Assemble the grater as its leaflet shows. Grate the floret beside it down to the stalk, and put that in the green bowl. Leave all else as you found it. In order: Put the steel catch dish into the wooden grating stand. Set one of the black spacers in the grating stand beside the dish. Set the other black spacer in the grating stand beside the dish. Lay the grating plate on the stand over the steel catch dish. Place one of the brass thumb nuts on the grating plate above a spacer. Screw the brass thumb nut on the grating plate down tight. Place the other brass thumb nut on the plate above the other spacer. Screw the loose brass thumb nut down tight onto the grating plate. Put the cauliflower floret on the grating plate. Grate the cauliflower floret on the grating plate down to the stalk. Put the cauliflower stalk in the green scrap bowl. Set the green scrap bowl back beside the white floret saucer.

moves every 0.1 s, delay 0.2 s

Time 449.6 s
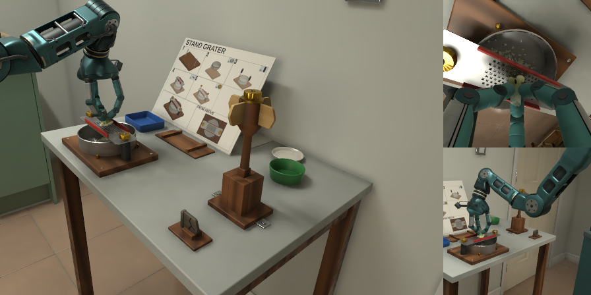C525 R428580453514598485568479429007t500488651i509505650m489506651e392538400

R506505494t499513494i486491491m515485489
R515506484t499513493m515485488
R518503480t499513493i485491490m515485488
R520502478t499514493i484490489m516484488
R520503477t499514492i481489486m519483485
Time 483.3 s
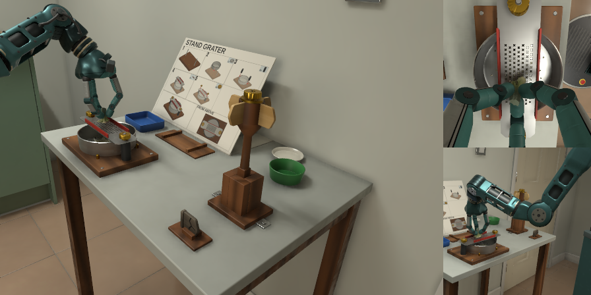C525 R429580452515598486404511474008t500487651i509505650m489506651e378543397

R519497480t499522486i477487483m523481483
R509498490t499522486m522481483
R494502506t499519489i481489487m521482484
R482504519t499514492i486492491m516484488
R476502525t499514492m515485488
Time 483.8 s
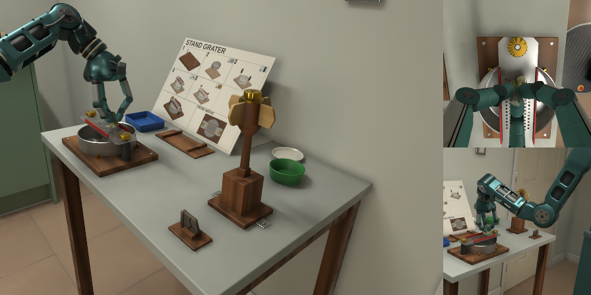C525 R438579443514598486404510475007t500488651i509505650m489506651e380544393

R476499525t499514492m515485489
R478495524t499514492m515485489
R487497515t499514492m515485489
R500503501t499514492m515485489
R511507487t499514492m515485489
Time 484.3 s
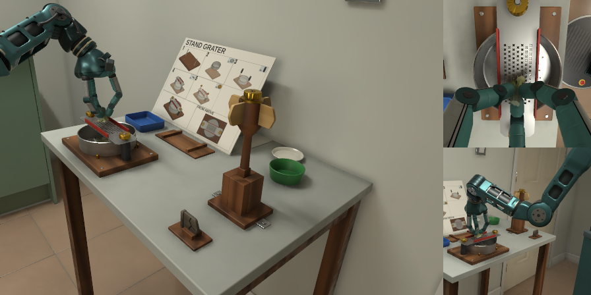C525 R427580454515598485404511475007t500487651i509505650m489506651e378542399

R517505481t499514492m515485489
R519502479t499516491i485491490m517484488
R521503477t499519489i482489487m518483486
R520500479t499517490i483490488m518483486
R518495481t499518489i482489487m518483486
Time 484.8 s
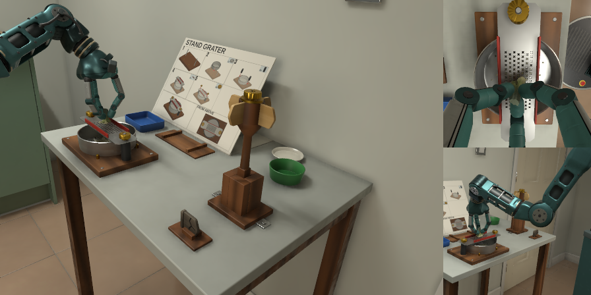C525 R432581449515598486404511475008t500487651i509505650m489506651e379543395

R508495491t499520488i479488485m522481483
R494501507t499522487i478487483m523480481
R482505519t499522487m524480481
R476505525t499518489i480489486m521482483
R476500526t499517490i483490488m520482484
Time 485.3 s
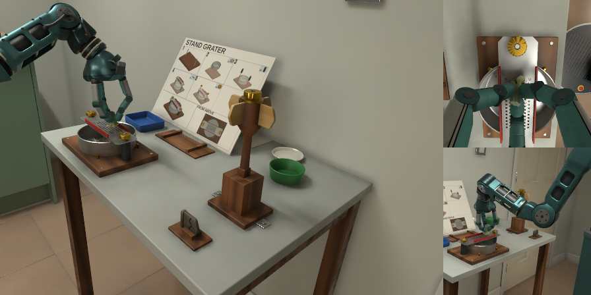C525 R436580445515598485404511475007t500488651i509505649m489506652e379543395

R477495525t499514492i487492492m515484488
R486497515t499516491i485491491m517484487
R500504500t499515492i486492492m515484488
R511507488t499515492i486492491m515484488
R517504481t499514492m515484488
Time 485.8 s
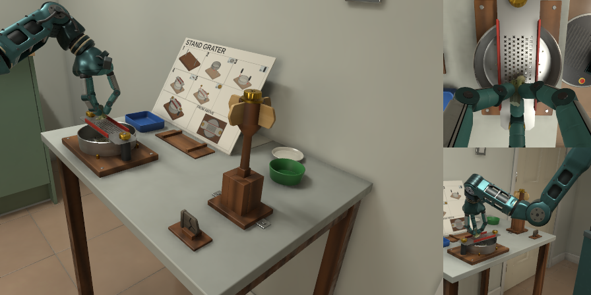C525 R426579456515598485404511474007t500488651i509505650m489506652e377542400

R519503478t499515492m516484488
R521504477t499517490i483490488m518483486
R520502478t499520488i480488485m520482484
R518498480t499521487i478487484m521481484
R509498491t499522487m523481482
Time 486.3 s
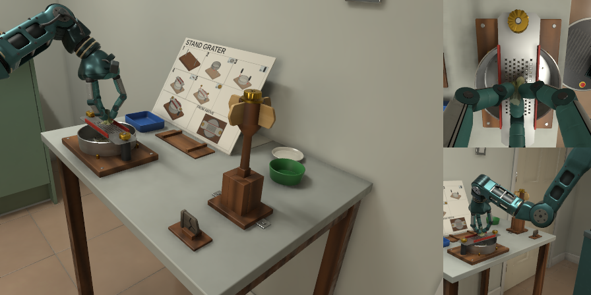C525 R433580448515598486404511474007t500487651i509505650m489506651e379543395

R495502506t499520488i480488486m520482484
R482505519t499521488i479488485m522481483
R476505525t499520488i479487484m523480481
R476500526t499519489i481489487m520482484
R476496525t499514492i486491491m516484487
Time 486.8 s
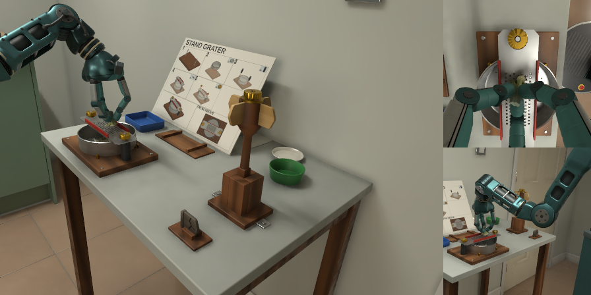C525 R433580448515598485404511475007t500488651i509505650m489506652e379543396

R485498515500500501500t499517490i484490489m518483485
R500503501t499514492i488492492m514485488
R512507488t499514492m514485489
R517505481t499514492m514485489
R519504478t499516491i485491491m516484488
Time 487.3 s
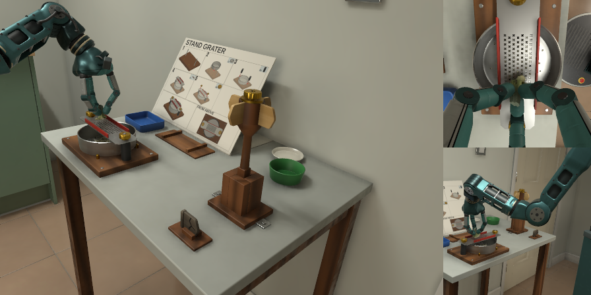C525 R427580455515598485404511474007t500487651i509505650m489506651e378542399

R521504477t499519489i482489488m519482485
R520502478t499521487i479487484m522481482
R518498480t499523486i477486483m523480481
R509498490t499523486m523480482
R495502506t499520488i480488486m520482484
